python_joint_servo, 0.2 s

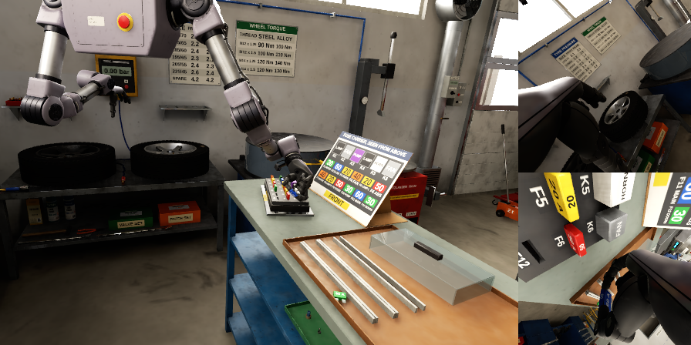R joints -14 29 72 4 -110 44, 78 -545 105, -92 23 -32, -4 -86 -51, 13, tips 14 26 108, 22 64 110, 5 45 63, -12 43 56, -28 41 51. L joints -25 5 135 0 -45 -2, 408 288 310, 47 8 -88, -88 10 -46, 96, tips 15 12 123, 26 -105 124, 5 -106 125, -16 -106 122, -40 -102 103. Torso joints 714. Base. Camera -1004 -588 508, 94 14 -29, 17 -98 5
right.servo_j([-0.240, 0.511, 1.265, 0.069, -1.914, 0.771])
right.gripper.move(0.013)
right.move_thumb(0.014, 0.026, 0.108)
right.move_index(0.022, 0.064, 0.110)
right.move_middle(0.005, 0.045, 0.063)
right.move_ring(-0.012, 0.043, 0.056)
right.move_little(-0.028, 0.041, 0.051)
left.servo_j([-0.437, 0.085, 2.357, -0.005, -0.786, -0.041])
left.gripper.move(0.096)
left.move_thumb(0.015, 0.012, 0.123)
left.move_index(0.026, -0.105, 0.124)
left.move_middle(0.005, -0.106, 0.125)
left.move_ring(-0.016, -0.106, 0.122)
left.move_little(-0.040, -0.102, 0.103)
torso.move(0.714)
base.move(0.000, 0.000, 0.000)

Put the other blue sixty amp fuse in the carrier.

right.servo_j([-0.233, 0.488, 1.280, 0.013, -1.920, 0.599])
right.gripper.move(0.000)
right.move_thumb(0.015, 0.035, 0.105)
right.move_index(0.021, 0.055, 0.105)
